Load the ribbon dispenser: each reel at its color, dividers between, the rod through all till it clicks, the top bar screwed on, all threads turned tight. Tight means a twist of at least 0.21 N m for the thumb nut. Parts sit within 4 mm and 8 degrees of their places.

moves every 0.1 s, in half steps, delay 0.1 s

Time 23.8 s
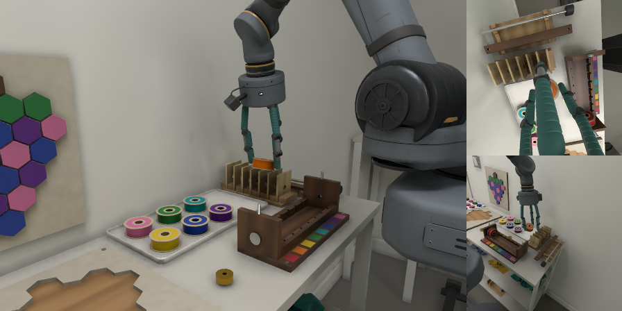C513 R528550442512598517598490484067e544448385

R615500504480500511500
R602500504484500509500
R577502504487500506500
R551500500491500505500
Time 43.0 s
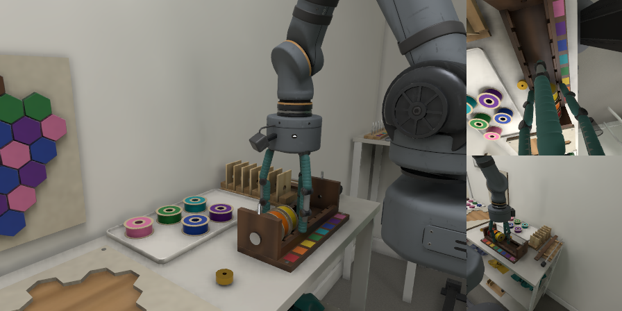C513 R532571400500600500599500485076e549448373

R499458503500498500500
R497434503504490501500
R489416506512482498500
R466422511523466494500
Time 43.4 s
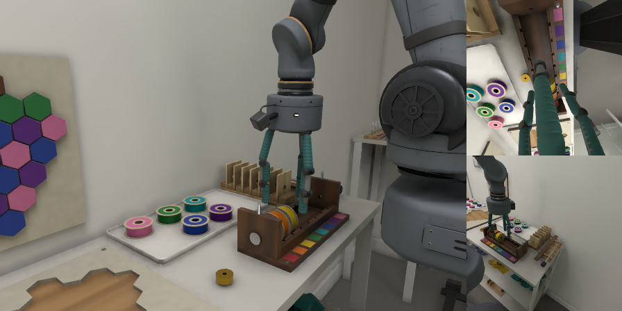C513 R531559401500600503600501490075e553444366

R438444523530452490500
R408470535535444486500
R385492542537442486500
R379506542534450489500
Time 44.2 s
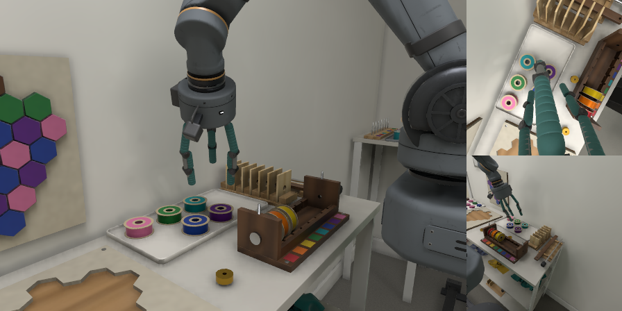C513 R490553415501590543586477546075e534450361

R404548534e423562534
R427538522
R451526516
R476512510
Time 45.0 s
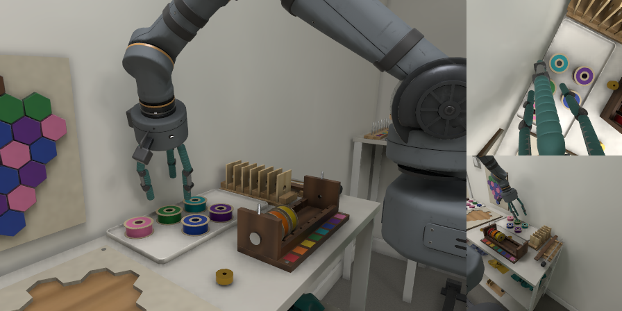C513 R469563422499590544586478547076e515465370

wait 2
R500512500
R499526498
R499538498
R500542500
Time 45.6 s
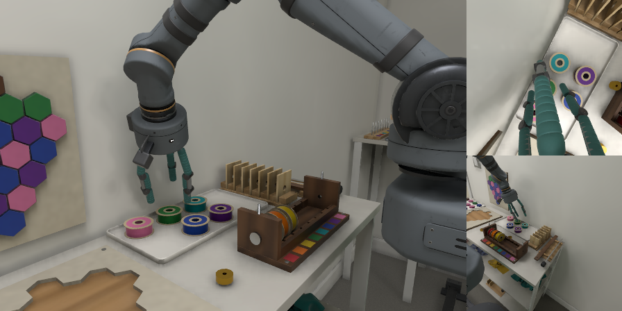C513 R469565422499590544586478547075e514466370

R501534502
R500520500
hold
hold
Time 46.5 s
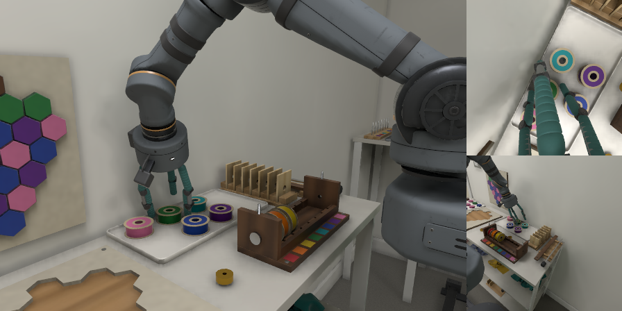C513 R469573422499590544586478547073e512470371

hold
R500500500500500500495
R500498500
R501492502
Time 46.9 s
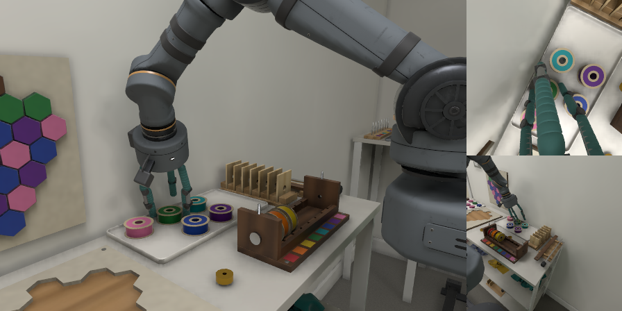C513 R469573422499590544586478547068e512470371

R509478503498502501500
R523462505496506501500
R548444512493512504500
R571430517487516506500
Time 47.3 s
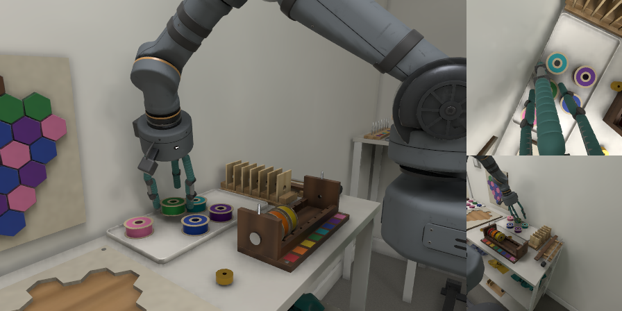C513 R473567423499591542587480545067e515466371

R589426521484520508500
R601430526484524508500
R610444527483524506500
R614462527482524504500
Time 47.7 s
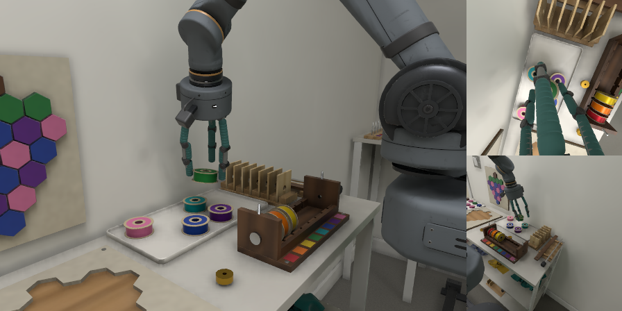C513 R493551428498595532594491532067e531452373

R619480530482526504500
R624494531482526504500
R628500531484526501500
R630502531484526501500
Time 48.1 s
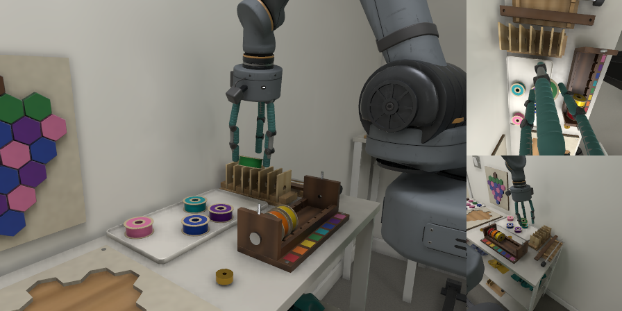C513 R519547434499598520599498515067e546445376

R628502529484526501500
R626502530483526499500
R616506527483524499500
R601510524485522501500
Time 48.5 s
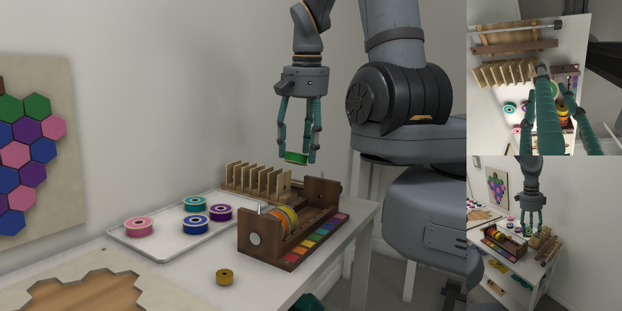C513 R547548440500600507600501495067e554443384

R568514515489516499500
R536514507493510498500
R514508504
hold
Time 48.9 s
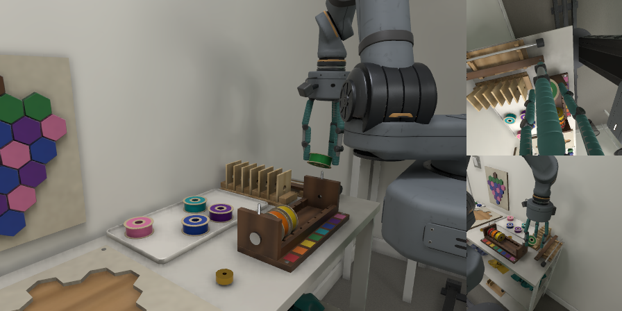C513 R559550443500600500599500485067e558444394

hold
hold
hold
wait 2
R497510497
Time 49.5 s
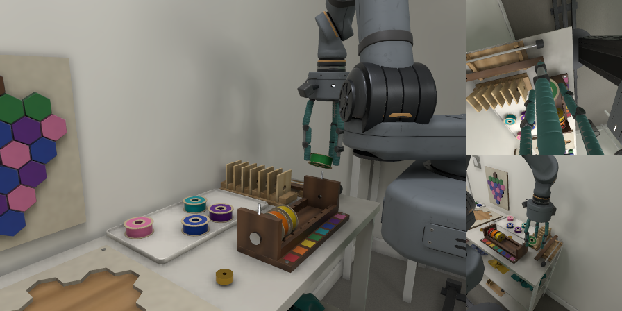C513 R559550443500600500599500485067e558444394

R494520496e500510500
R494530494
R494536494500500500500
R496538495
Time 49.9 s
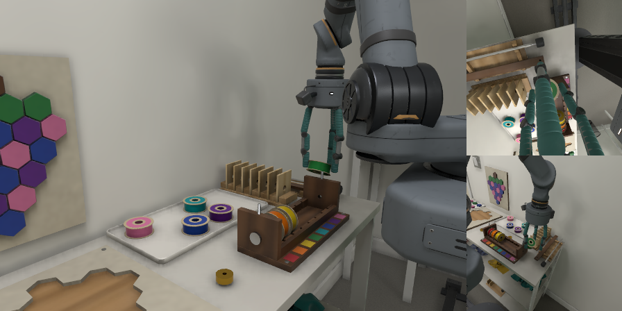C513 R558555442500600500599500485067e558446395

R497538497
R495534491
R489528487
R489518485
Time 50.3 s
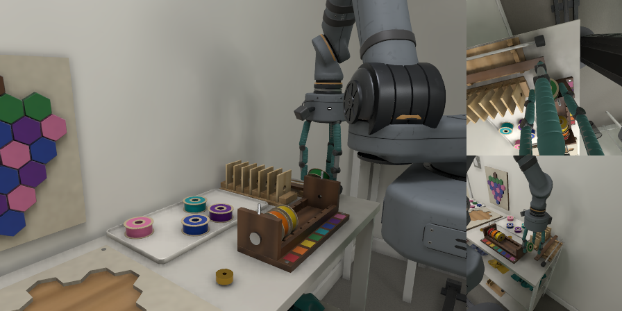C513 R557563441500600500599500485068e558448399

R489510487
R492504490
R496500495
R500490500
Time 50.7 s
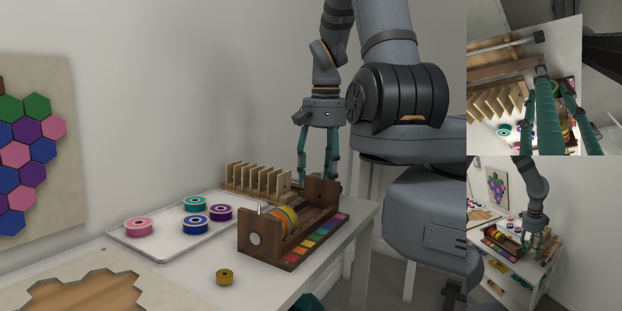C513 R556565440500600500599500485067e557449398

R504476505
R508444510
R509416510
R502406499
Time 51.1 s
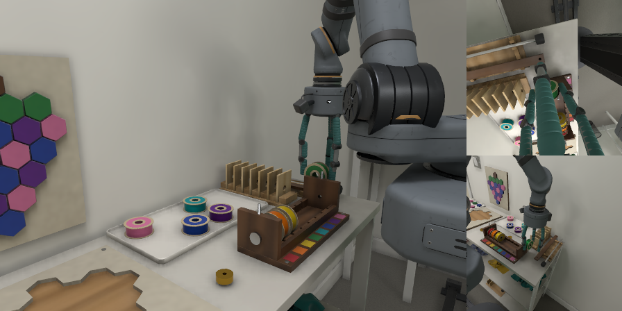C513 R557556441500600500599500485067e558447396

R491412484
R471444451
R452480419498500501500
R444504401
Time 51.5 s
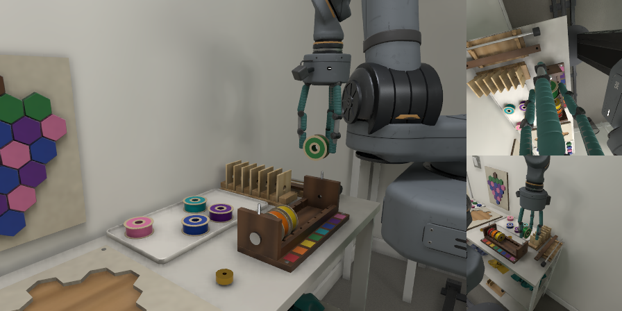C513 R555541436500600500599500485067e557442383

R443518397
R446530406
R448536420
R458532442
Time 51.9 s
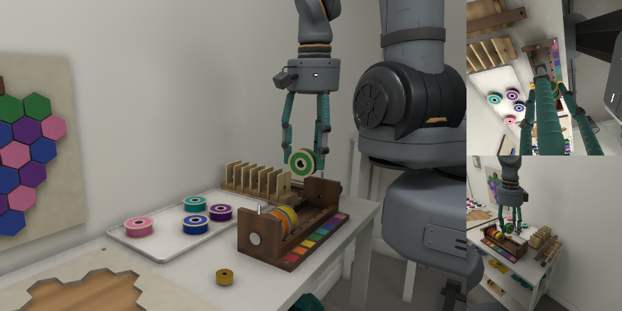C513 R541546413500600500599500485067e557441367

R470522461
R485512480
hold
hold
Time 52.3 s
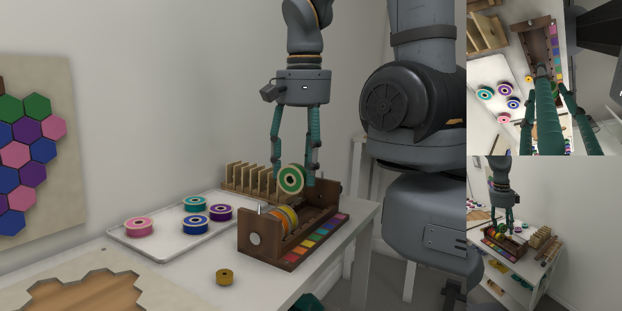C513 R536550405500600500599500485067e556441363

hold
hold
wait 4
R500506500
R497514499
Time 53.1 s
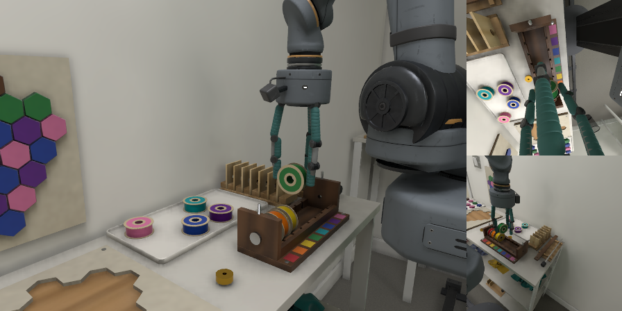C513 R536550405500600500599500485067e556441364

R497530499
R499546498
R500558500502500499500
R500560500
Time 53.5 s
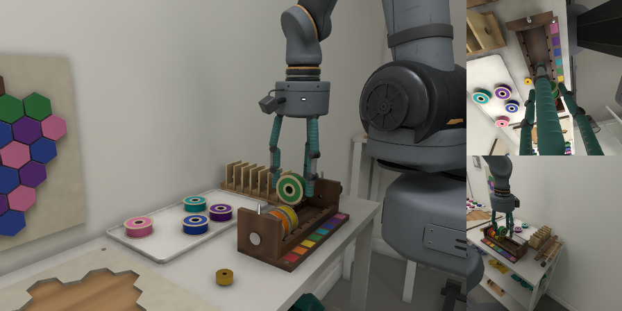C513 R536557405500600499599500485067e554442368

R500550500
R500536500
R500524500
R500512500
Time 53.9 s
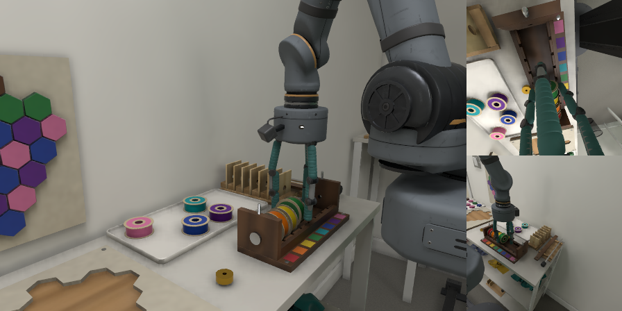C513 R536568405501600500599499485067e550445377

R500504500
hold
hold
R499502498500500500510
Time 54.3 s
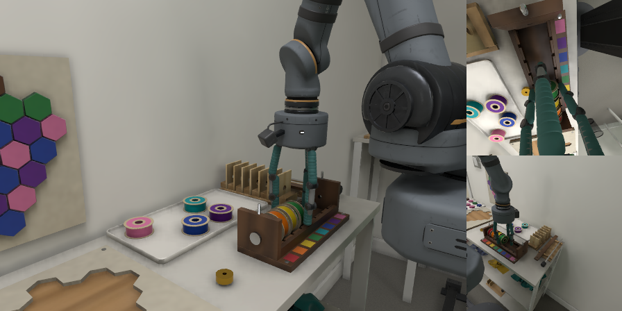C513 R536570405500600500599500485067e549445378

R499502498500500500508
hold
hold
R501498502
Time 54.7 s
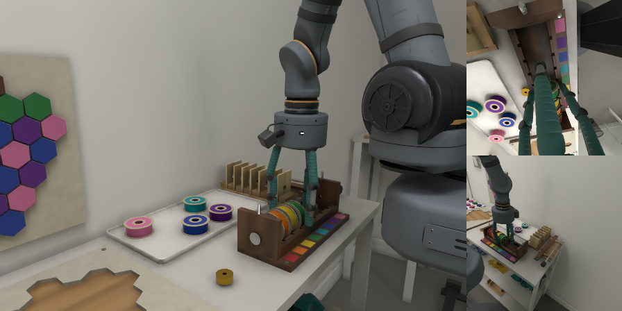C513 R536570405500600500599500485075e549446378

R501496502
R500486500
R500470500e513492470
R498448501502496499500e523488448
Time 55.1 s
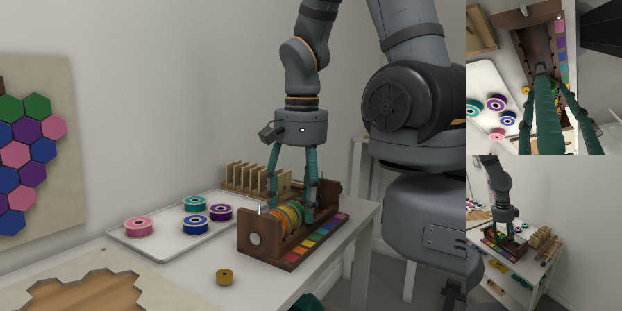C513 R536568405500600500599500485075e550445377

R496426501508488497500e528482432
R483422512516474497500e525486429
R460436526525458494500
R433458541534448489500
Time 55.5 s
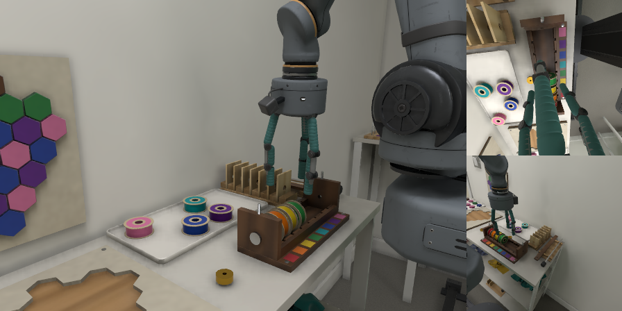C513 R533552407501600509600499499075e555442363

R409480557539442485500
R394498562537444486500
R392512561530454490500
R395526560521466493500
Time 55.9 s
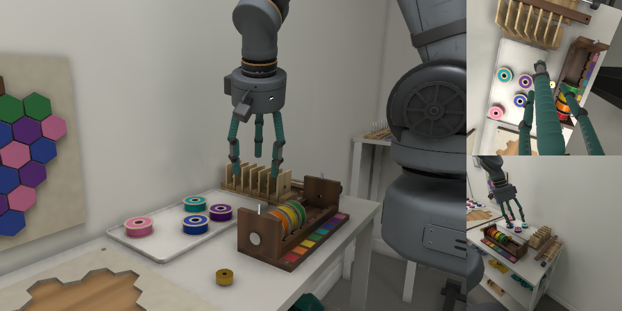C513 R513549419502593536591484537075e549444361

R399540559511482496500
R404548555506492500500
R409550551
R428540543
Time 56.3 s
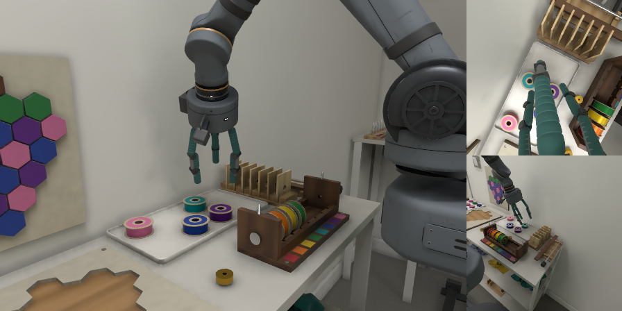C513 R491558432500590544585477547075e531453371

R451530531
R472518518
R490506508
hold
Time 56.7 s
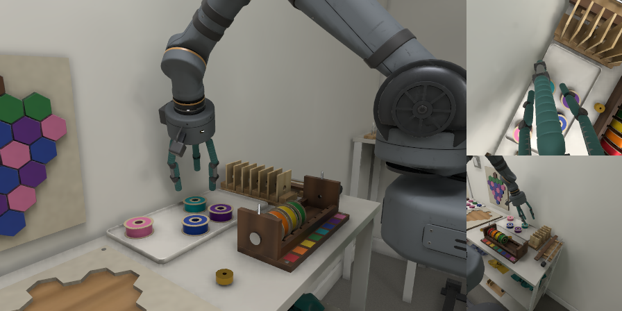C513 R482563437500590544585477547075e521460379

hold
hold
hold
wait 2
R500512500
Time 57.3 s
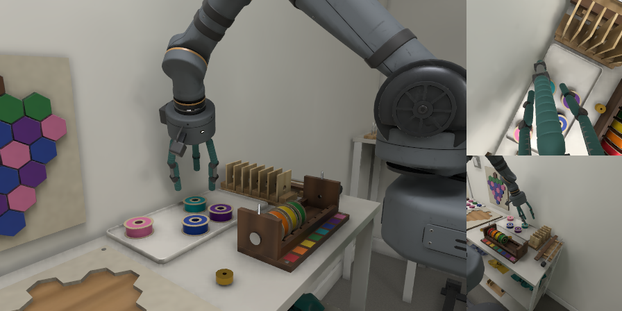C513 R482563437499590544585478547075e521460379

R500526500
R500538500
R500542500
R499532498
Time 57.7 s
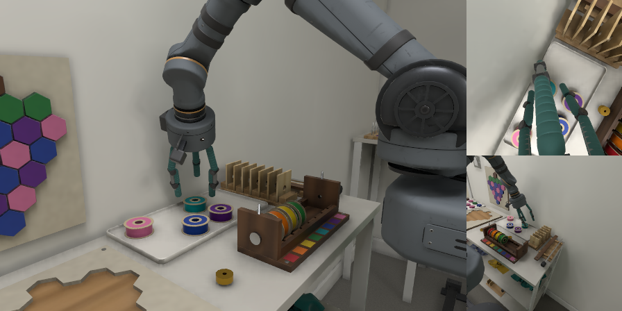C513 R482568437499590544585478547075e519463380

R499518498
R500508500
hold
R500500500
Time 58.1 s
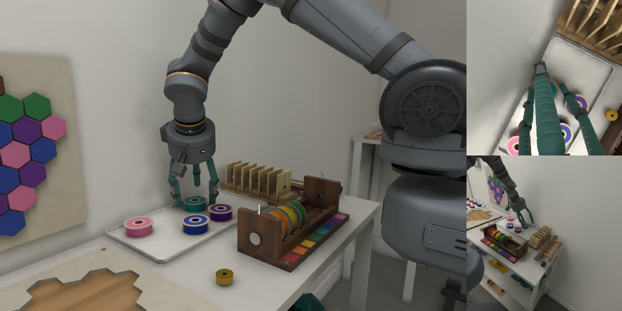C513 R482573437499590544585478547075e517466381

hold
R500500500498500501490
Re504504499
hold
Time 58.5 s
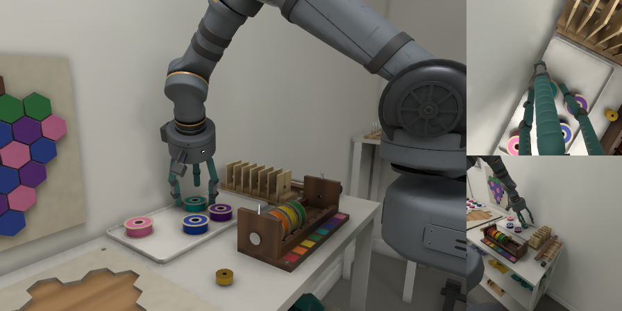C513 R482573437499590543586478547072e518466381

hold
R500500500502500499496
hold
hold
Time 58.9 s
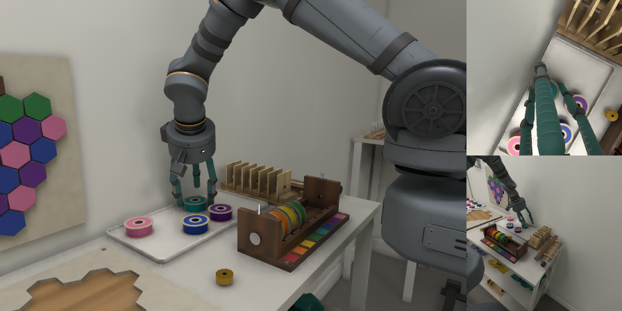C513 R481573437499590544585478547068e518467380

R500498500
R502494499
R508480499498502501500
R520464502494506502500
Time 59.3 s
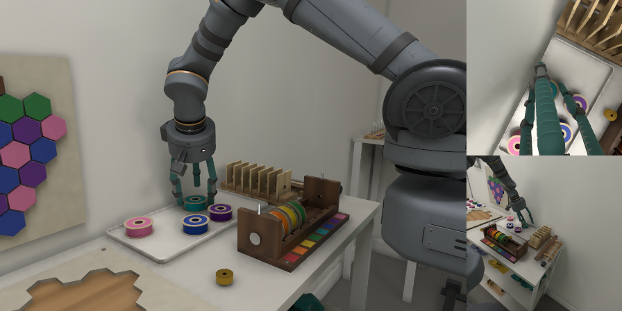C513 R482572437499590544586478547067e518466380

R542446505491512505500
R565436506487518506500
R587432507484524508500
R600436509480528509500
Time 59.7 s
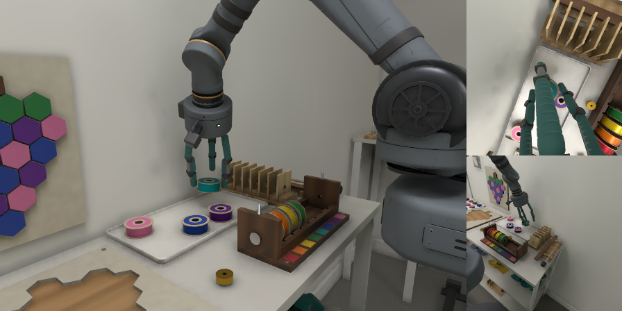C513 R493560438499593537591485539067e527457380

R609454510480528509500
R614470509479530507500
R619486509478530505500
R623498510478530503500
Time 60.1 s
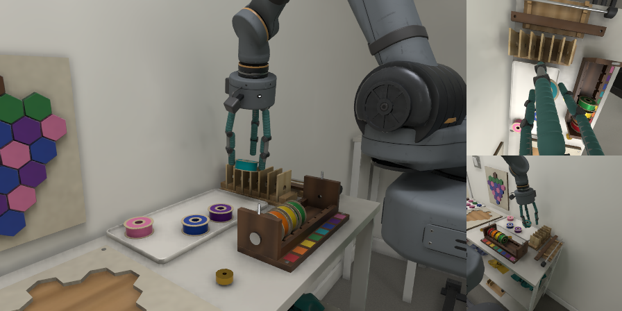C513 R517550440499597523598496520067e543447381

R626502511480530502500
R626500511481530500500
R619500509481528500500
R608502507481526500500
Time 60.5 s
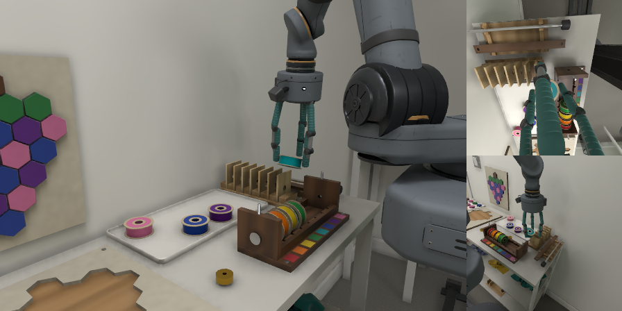C513 R543550442500600509600500498067e553444387

R582502507487520500500
R554500505491512499500
R525500500495506497500
hold
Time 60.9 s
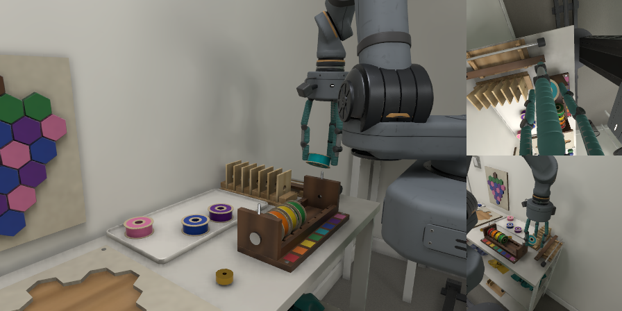C513 R559550443499600500599501485067e558444394

R500500500
hold
hold
hold
hold
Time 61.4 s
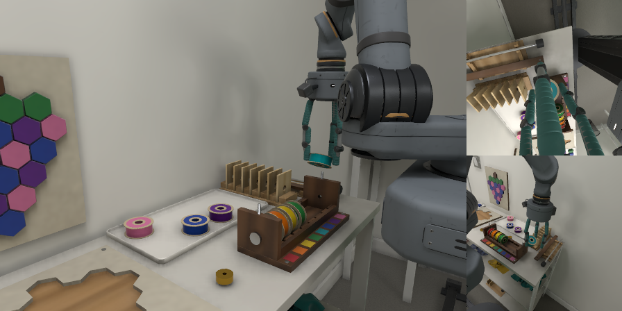C513 R559550443500600500599500485067e558444395

R499510498
R499520496
R496528495
R494534496
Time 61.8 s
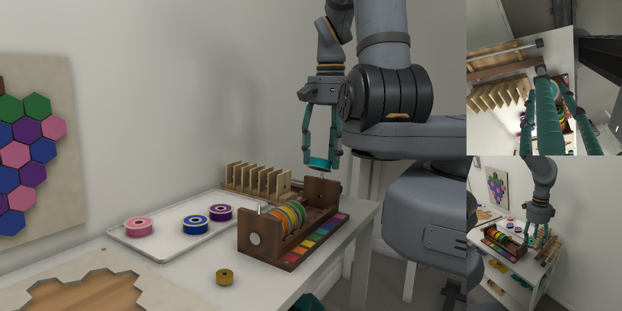C513 R559553443500600499599500485067e558444395

R496538495
R496538495
R493534492
R491528486500500500505
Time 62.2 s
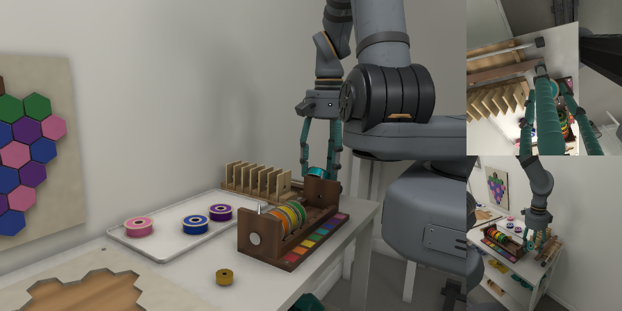C513 R558561442500600500599500485068e558446399

R489518487
R489510487
R492506490
R496500493
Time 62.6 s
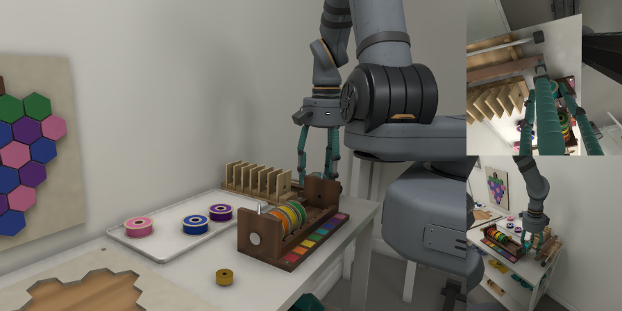C513 R556565440500600500599500484067e557447400

R499494496
R503484501
R507454508
R508426512
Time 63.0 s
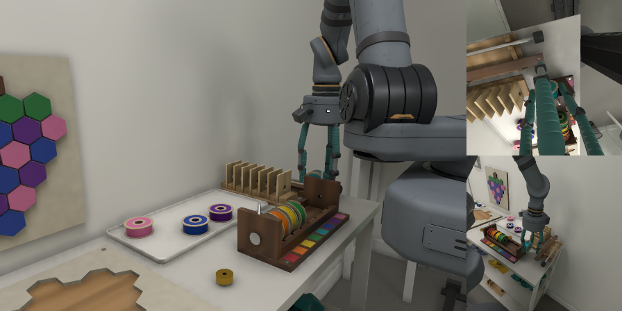C513 R557562440500600500599500485067e557447399

R507410508
R501406497
R487432473498498501500
R470464449
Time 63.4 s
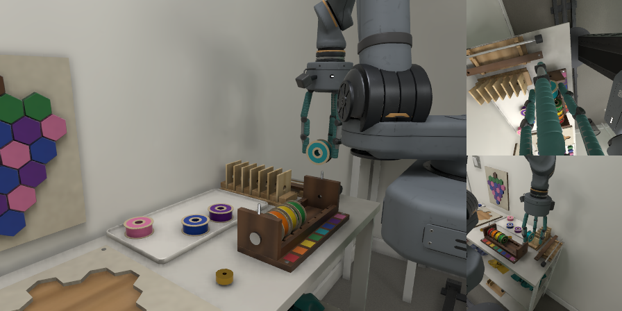C513 R557543440500600500599500485067e558442389

R458484430
R453494421
R453498416
R455502420
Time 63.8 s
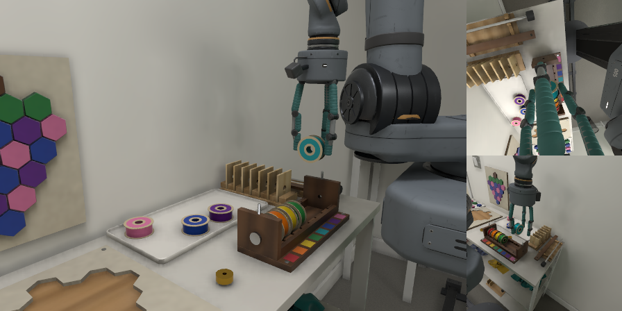C513 R548540424500600500599500485067e557441375

R462520435
R472538454
R486544477
R496540493
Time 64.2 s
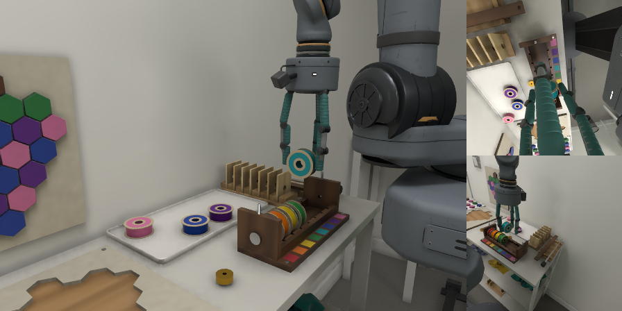C513 R541546412500600500599500485067e557440365

R500524500
hold
R500500500
hold
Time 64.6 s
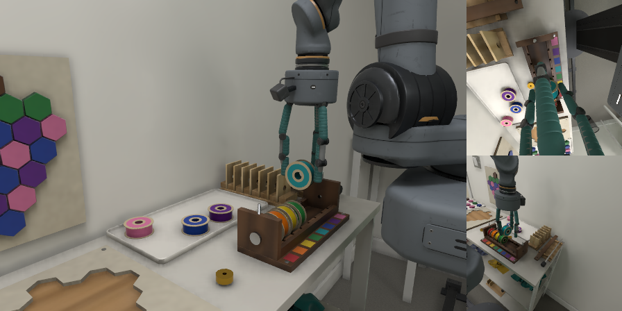C513 R541550411500600499599500485067e556441368

hold
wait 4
R500506500500502500500
R497514499
R497530499
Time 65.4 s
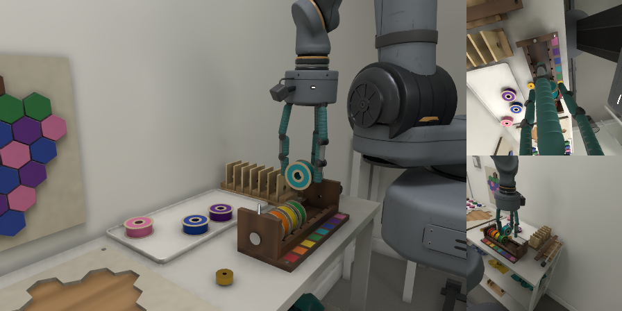C513 R541551411500600499599500485067e556441368

R498546501e486512528
R500558500e483518533
R501560497502500499500
R500550500
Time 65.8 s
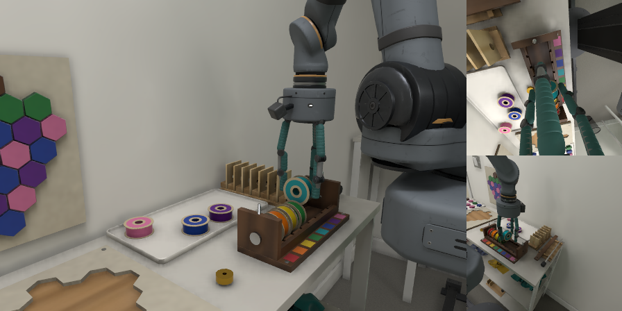C513 R540560411500600499599500484067e554443375

R499538503
R500524500e499514511
R502512499
hold
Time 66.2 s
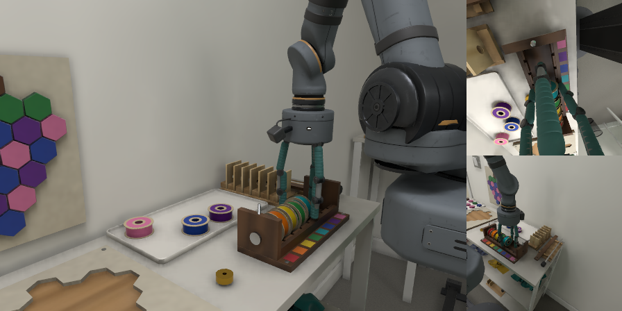C513 R540569411500600499599500485067e551447381

hold
hold
hold
R500502500500500500510
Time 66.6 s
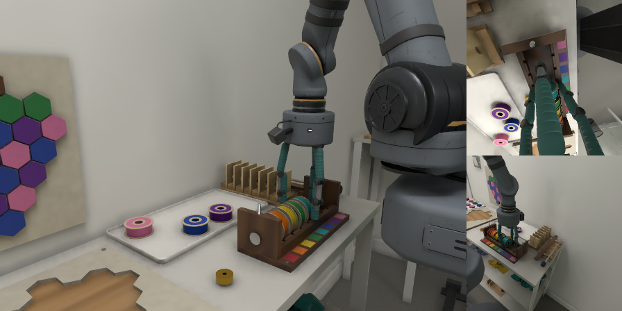C513 R541570411500600499599500484067e551447381

R500502500500500500508
R498500501
hold
hold
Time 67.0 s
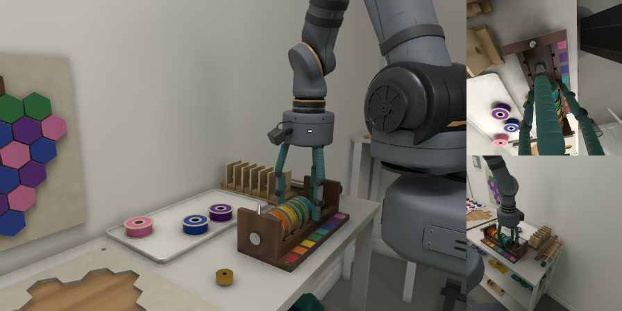C513 R540570411500600499599500484075e551447381

R500498500
R500494500
R500480500
R500464500502496499500
